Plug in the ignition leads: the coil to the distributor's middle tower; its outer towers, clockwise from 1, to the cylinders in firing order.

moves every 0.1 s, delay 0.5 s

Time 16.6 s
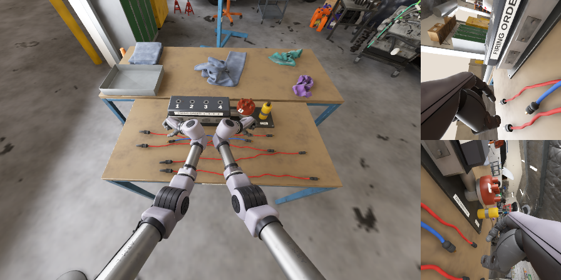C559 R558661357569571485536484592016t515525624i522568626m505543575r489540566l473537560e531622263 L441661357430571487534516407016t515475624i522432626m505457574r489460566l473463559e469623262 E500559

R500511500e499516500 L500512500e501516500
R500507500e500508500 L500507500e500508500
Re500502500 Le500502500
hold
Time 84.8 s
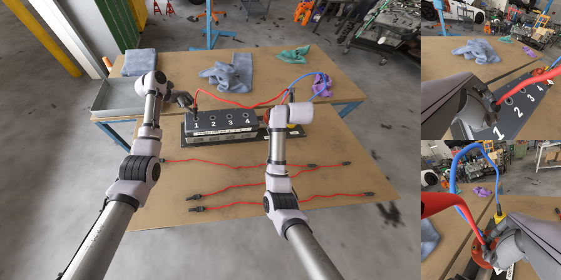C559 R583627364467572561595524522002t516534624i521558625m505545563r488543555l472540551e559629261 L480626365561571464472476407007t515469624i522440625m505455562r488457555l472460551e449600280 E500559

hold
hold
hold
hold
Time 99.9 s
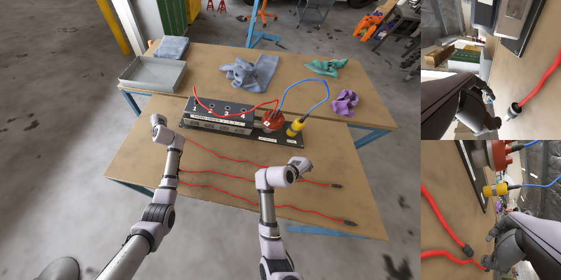C559 R605661299568571480543484589016t515525625i522568626m505543574r489540566l473538559e554654211 L424661364433571523483516403021t515478624i523429625m505456574r489460566l473462559e455637250 E500559

hold
Rt503500500
Rt504500500
Lt502500500
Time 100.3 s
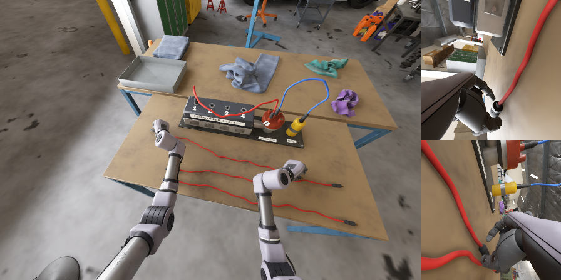C559 R605669299568570480543484589016t514525625i522568626m505543574r489540566l473538559e554654208 L424669363433571523484516403021t515478624i523429625m505456574r489460566l473462559e454638249 E500559

Rt504504500i500497500 Lt502497500i500502500
R501500499t503505500i500495500 L500500499t502495500i500504500
R501499499t503505500i500495500 L500499499t501495500
Rt501505500i499495500 L500498500t501495500i500504500
R500498500i499495500 Lt501496500i500504500
Rt500504500i500495500 Lt500496500i499504500
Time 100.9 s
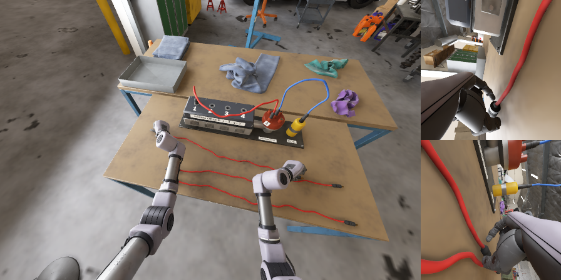C559 R605669299568571480543484589016t512525624i522568626m505543574r489540566l473538559e554654209 L424670363433571523483516403021t514478624i523429625m505456574r489460566l473462559e454639249 E500559

Rt500504500i499494500 Lt500496500i499504500
Rt500501500i500497499 Lt500496500i500504500
Rt501509497i499490496m500500499r500500498l500500499 Lt500499500i500501500
Rt502516494i499484492m500500497r500500497l500500497 Lt501491497i499509497m500500499r500500499l500500499
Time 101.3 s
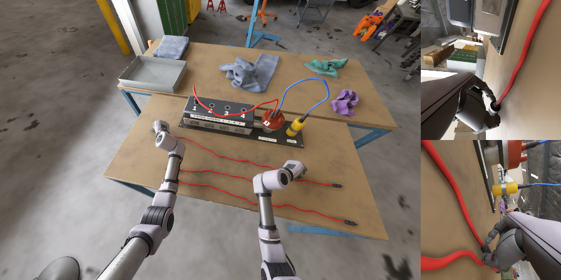C559 R605669299568571480543484589007t515531624i522562626m505543574r489540566l473538559e555654209 L424669363433571523483516403013t515473624i522434625m505456574r489460566l473462559e454639249 E500559

Rt502521492i498481491 Lt502483494i499517493m500500497r500500497l500500497
Rt503519493i499483492m500500497r500500497 Lt502479492i498521491
Rt503511497i499489496m500500497r500500497l500500498 Lt503480493m500500497r500500497
Rt504507498i499492497m500500497l500500498 Li498520492m500500497r500500497l500500498
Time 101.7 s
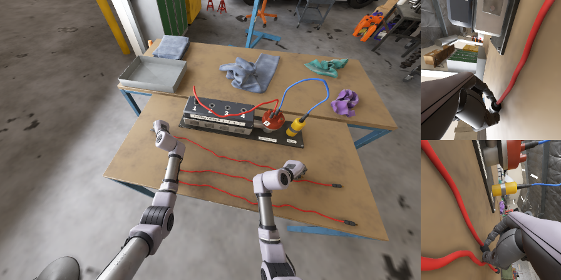C559 R605669299568571480543484589004t515532625i521558626m505543574r489540566l473538559e555654208 L424669363433571523483516403008t515470625i522437626m505456574r489460566l473462559e454639249 E500559

Rm500500497r500500497l500500498 Lm500500497l500500498
R500501500t503505499i500494498m500500499r500500499 Lm500500497r500500497l500500498
Rt500501500i500499500m500500501r500500501l500500501 Lt505481493m500500497l500499498
Rt499500500i500501500m500500502 Lm500500497r500499497l500499498
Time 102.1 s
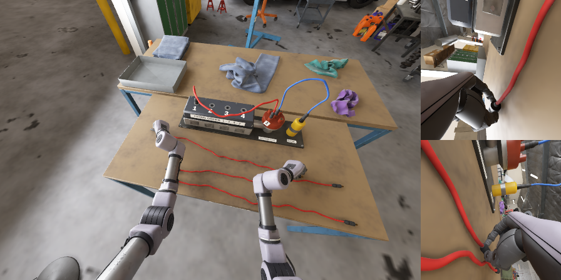C559 R605669299568571480543484589000t512536623i521556624m505543570r489540562l473538556e555654209 L424669363433571523483516403003t513466623i522440625m505456571r489460563l473462557e454639249 E500559

hold
Rt500499500i500501500 Lm500500497r500499498l500499498
Rt501499500
Rt501496500i500504500
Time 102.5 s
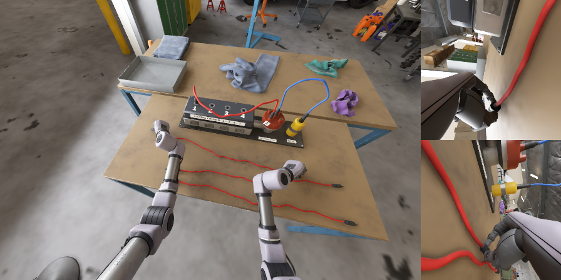C559 R605669299568571480543484589000t513535623i521556625m505543567r489540560l473538554e555654209 L424669363433571523483516403002t513466623i521441624m505456567r489460560l473462554e454639249 E500559

Rt502491500i501510500m500500502r500500502l500500502 Lm500499499r500499499l500499499
Rt503489500m500500503r500500503l500500503
Rt503492501m500500504r500500504
Rt501498501l500500502
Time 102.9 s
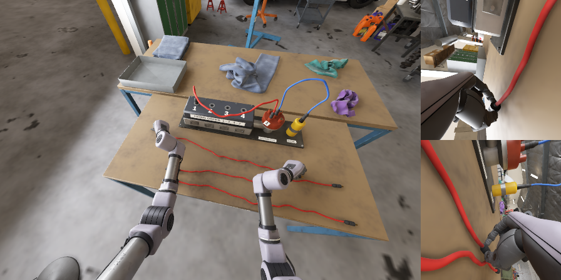C559 R605669299568571480543484589002t511534623i521558625m505543569r489540561l473538556e555654209 L424669363433571523483516403002t513465623i522441624m505456564r488459557l472461552e454639249 E500559

Rt501501501m500500502
Rr500500501
hold
R500499500t502501500
